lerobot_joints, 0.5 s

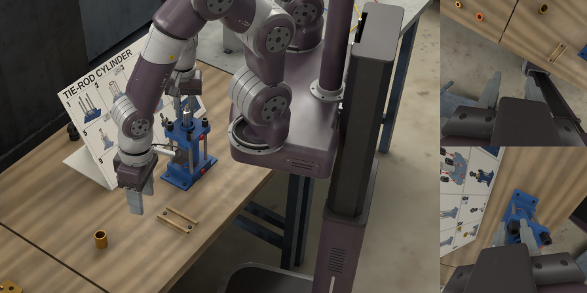R joints -27 47 -1 134 56 0 45, 319 -56 174, 0 0 -100, -96 -28 0, 25. L joints 45 -1 34 118 1 28 -46, 255 386 302, 1 0 -100, 0 -100 0, 46. Torso joints 873. Base. Camera -177 1251 1321, 21 -71 -67, -96 -29 0
{"right_j1.pos": -27.1, "right_j2.pos": 47.4, "right_j3.pos": -1.3, "right_j4.pos": 133.8, "right_j5.pos": 55.6, "right_j6.pos": -0.1, "right_j7.pos": 45.5, "right_grip.pos": 27, "left_j1.pos": 45.5, "left_j2.pos": -0.7, "left_j3.pos": 34.5, "left_j4.pos": 117.6, "left_j5.pos": 0.5, "left_j6.pos": 28.4, "left_j7.pos": -46.1, "left_grip.pos": 49, "t1.pos": 872.8, "forward.pos": 0.0, "left.pos": 0.0, "turn_left.pos": 0.0}

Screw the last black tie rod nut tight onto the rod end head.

{"right_j1.pos": -26.9, "right_j2.pos": 46.4, "right_j3.pos": 1.0, "right_j4.pos": 132.5, "right_j5.pos": 21.9, "right_j6.pos": 0.3, "right_j7.pos": 12.5, "right_grip.pos": 27, "left_j1.pos": 45.5, "left_j2.pos": -0.7, "left_j3.pos": 34.5, "left_j4.pos": 117.6, "left_j5.pos": 0.6, "left_j6.pos": 28.4, "left_j7.pos": -46.1, "left_grip.pos": 49, "t1.pos": 872.8, "forward.pos": 0.0, "left.pos": -0.1, "turn_left.pos": 0.0}
